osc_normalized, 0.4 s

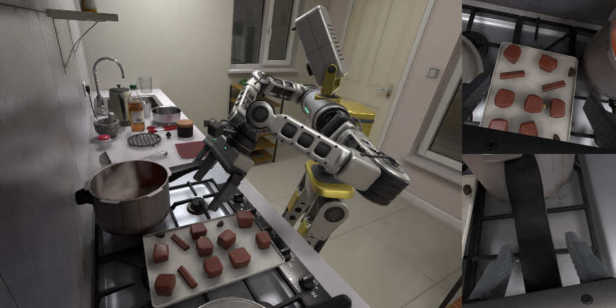R 502 238 145, 56 42 -72, 60 -80 1, 61. L 432 526 253, 52 27 -81, 46 -89 0, 110. Base. Camera 354 988 582, 5 -89 -45, -99 -8 6

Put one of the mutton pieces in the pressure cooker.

[-0.027, -0.016, 0.059, 0.000, 0.000, 0.000, -0.28, -0.030, -0.045, -0.045, -0.017, 0.049, -0.021, -0.27, 0.000, 0.000, 0.000]
